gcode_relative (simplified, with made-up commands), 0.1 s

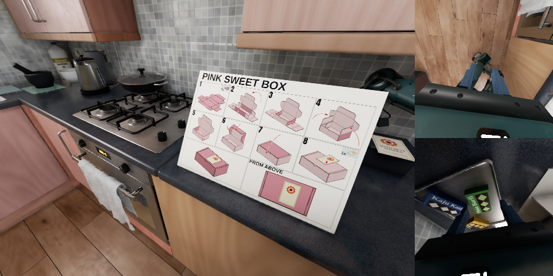R 512 -496 58, 24 38 -89, -85 52 0, 70. L 264 308 133, 0 0 -100, 64 -77 0, 36. Base. Camera 117 -17 358, 82 -16 -55, -19 -98 0

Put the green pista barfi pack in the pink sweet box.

T1 G91 G1 X1.1 Y0.2 Z-0.2
